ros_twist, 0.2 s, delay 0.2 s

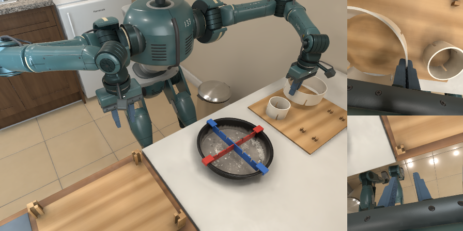R 339 -289 167, 0 1 -100, 0 -100 -1, 34. L 433 378 76, -1 0 -100, -1 -100 0, 2. Base. Camera 827 -411 663, -61 36 -70, 50 86 1

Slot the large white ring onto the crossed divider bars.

right_twist: {linear: {x: 0.000, y: 0.000, z: 0.000}, angular: {x: 0.00, y: 0.00, z: 0.00}}
right_gripper: {position: 0.034}
left_twist: {linear: {x: 0.011, y: -0.193, z: 0.047}, angular: {x: -0.03, y: 0.00, z: -0.29}}
left_gripper: {position: 0.000}
cmd_vel: {linear: {x: 0.000, y: 0.000}, angular: {z: 0.00}}
